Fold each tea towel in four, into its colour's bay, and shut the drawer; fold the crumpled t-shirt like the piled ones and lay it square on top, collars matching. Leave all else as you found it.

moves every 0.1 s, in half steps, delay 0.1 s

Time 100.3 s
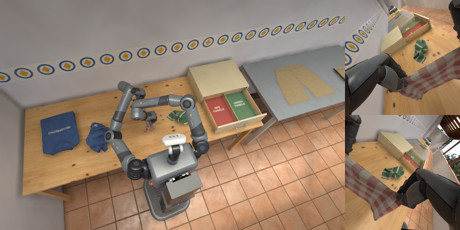C560 R484818424499600503588499547000t519533624i524550625m506548625r487548621e544742414 L463819467501600497411500454000t515465624i524450625m506447625r487451622e425806380

R508482500e507484488 L507484498
hold
hold
hold
L500500500
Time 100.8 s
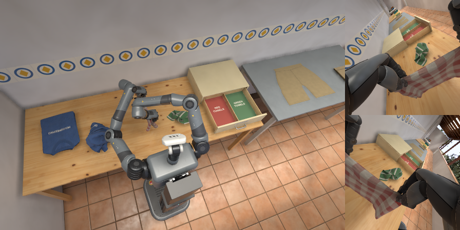C560 R486813424499600503588499547000t519533624i524550625m506548625r487548621e547739412 L465815466502600497411501454000t515465624i524450625m506447625r487451622e425804381

hold
hold
hold
hold
hold
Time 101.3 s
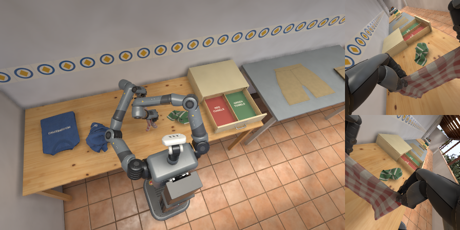C560 R486813424499600503588499547000t519533624i524550625m506548625r487548621e547739412 L465815466502600497411501454000t515465624i524450625m506447625r487451622e425804381

hold
hold
hold
hold
hold
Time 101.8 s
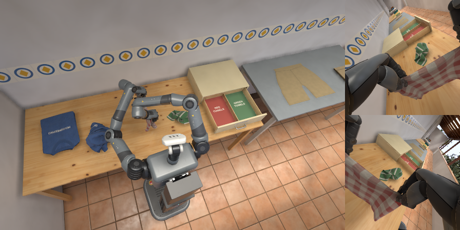C560 R486813424499600503588499547000t519533624i524550625m506548625r487548621e547739412 L465815466502600497411501454000t515465624i524450625m506447625r487451622e425804381

hold
hold
hold
hold
hold
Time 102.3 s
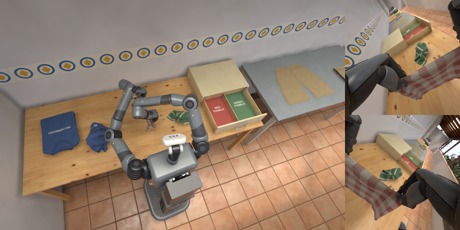C560 R486813424499600503588499547000t519533624i524550625m506548625r487548621e547739412 L465815466502600497411501454000t515465624i524450625m506447625r487451622e425804381

hold
hold
hold
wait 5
R502496501500496500500 L491496494500494500500
R502494501500488500500 L483492487500486500500
